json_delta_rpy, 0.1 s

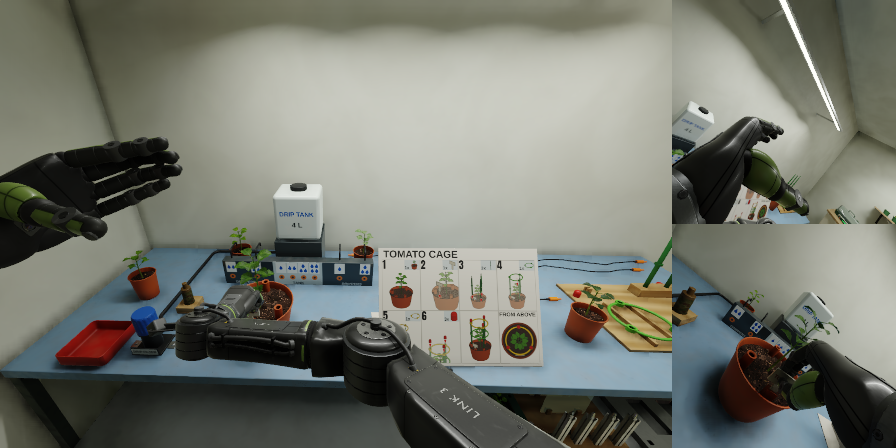R 668 24 965, 39 -23 -89, 84 -31 45, 0, tips 16 50 119, 21 64 125, 5 64 126, -10 40 66, -21 39 60. L 400 77 1380, -33 -94 7, -90 29 -34, 96, tips 15 12 123, 21 -106 124, 4 -106 125, -13 -107 122, -28 -104 102. Base. Head -18 25. Camera 112 -27 1452, 86 -28 -43, -31 -95 0

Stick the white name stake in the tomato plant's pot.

{}
